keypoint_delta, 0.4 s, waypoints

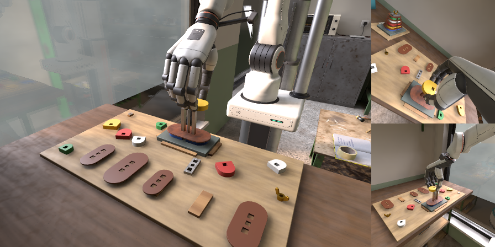R 35 225 564, 0 100 0, -50 0 -87, 45, tips 22 34 176, 30 100 178, 6 100 178, -18 94 173, -39 98 155. Base. Camera 380, 1 47 88, 100 -1 0

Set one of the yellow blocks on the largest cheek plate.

R500538501494499486508499512t501515497i499491498m501494499r500500500l500501500 B500500500
